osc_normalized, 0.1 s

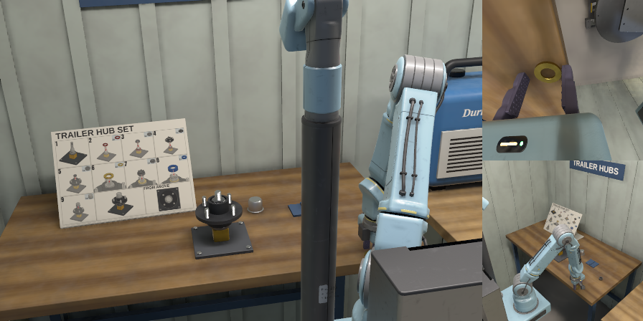R 401 -115 13, 0 0 -100, -100 1 0, 50. Base. Camera -688 385 791, 91 -13 -39, -16 -99 -4

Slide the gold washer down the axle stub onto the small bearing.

[0.000, 0.000, 0.000, 0.000, 0.000, 0.000, 0.73, 0.000, 0.000, 0.000]
